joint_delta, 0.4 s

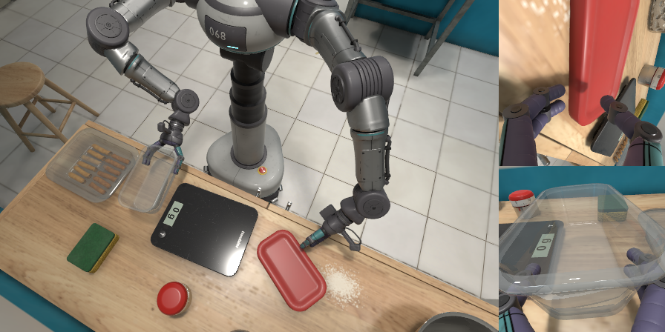R joints 91 14 52 106 2 78 35, 430 -24 63, 95 12 -30, 13 -99 0, 70, tips 0 -40 96, 8 41 97, -8 40 97. L joints 109 36 -15 64 72 -51 56, 439 371 31, 61 -40 -68, 57 -37 73, 29, tips 0 21 96, 8 -19 97, -8 -19 97. Torso joints 277. Camera 601 305 657, -40 -20 -89, -44 90 0

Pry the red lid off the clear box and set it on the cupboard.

R479345552320571434449485t500545489i500457493m500458492 L615519431581460482492501t500499500i500499500m500499500
